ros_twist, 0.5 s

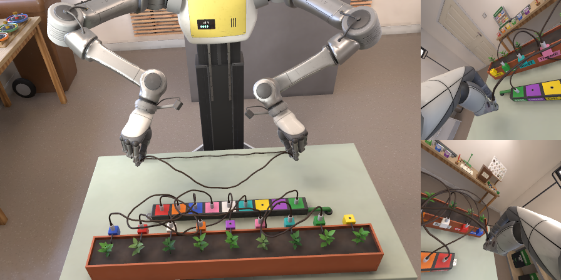R 693 -260 256, 10 -15 -98, 90 -42 16, 0, tips 16 39 135, 18 61 136, 7 49 67, -12 47 60. L 614 223 167, 9 20 -98, -84 -52 -18, 1, tips 16 -37 136, 17 -60 137, 7 -49 68, -11 -47 59. Base. Camera 1483 -14 995, -76 -3 -65, 1 100 -6

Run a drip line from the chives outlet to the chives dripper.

right_twist: {linear: {x: 0.110, y: 0.203, z: 0.026}, angular: {x: 0.60, y: -0.22, z: -0.20}}
right_gripper: {position: 0.000}
right_thumb: {thumb_x: 0.000, thumb_y: 0.000, thumb_z: 0.000}
right_index: {index_x: 0.000, index_y: 0.000, index_z: 0.000}
right_middle: {middle_x: 0.000, middle_y: 0.000, middle_z: 0.000}
right_ring: {ring_x: 0.000, ring_y: 0.000, ring_z: 0.000}
left_twist: {linear: {x: 0.060, y: 0.002, z: 0.055}, angular: {x: -0.57, y: -0.28, z: 0.26}}
left_gripper: {position: 0.000}
left_thumb: {thumb_x: 0.000, thumb_y: 0.000, thumb_z: 0.000}
left_index: {index_x: 0.000, index_y: 0.000, index_z: 0.000}
left_middle: {middle_x: 0.000, middle_y: 0.000, middle_z: 0.000}
left_ring: {ring_x: 0.000, ring_y: 0.000, ring_z: 0.002}
cmd_vel: {linear: {x: 0.000, y: 0.000}, angular: {z: 0.000}}
